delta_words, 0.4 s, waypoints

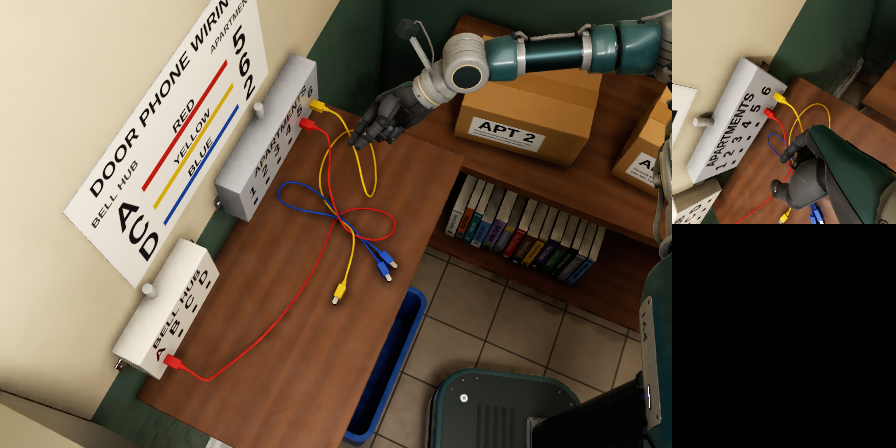R 28 942 577, -68 33 -65, -22 76 61, 14, tips 15 26 124, 15 68 125, 7 44 74, -10 40 66, -21 39 59. Base. Camera 1112, -1 91 41, 100 1 0

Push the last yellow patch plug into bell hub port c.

R left 8 down 20 near 84 tipaway 20 ccw 20 tipleft 6 open 1t500500500i500500500m500500499r500500500l499500500 B500500500
